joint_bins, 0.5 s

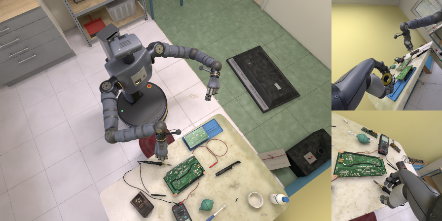R joints 93 39 -73 89 53 -108 88, 628 -261 885, 5 5 -100, 66 -75 0, 31, tips 15 24 125, 21 70 126, 4 70 125, -13 71 122, -27 73 109. L joints 43 50 -18 98 111 -55 -40, 580 204 904, 35 -61 -71, -35 61 -71, 34, tips 15 -23 124, 24 -72 125, 7 -73 125, -10 -43 56, -22 -42 51. Torso joints 453. Base. Camera 816 -393 2137, -28 25 -93, 72 69 -4

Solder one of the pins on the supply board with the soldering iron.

128 127 128 128 128 128 128 83 128 128 128 128 128 128 128 128 128 128 128 128 128 128 128 127 128 129 128 129 128 127 53 128 128 128 128 128 128 128 128 128 128 128 128 128 128 128 128 127 128 104
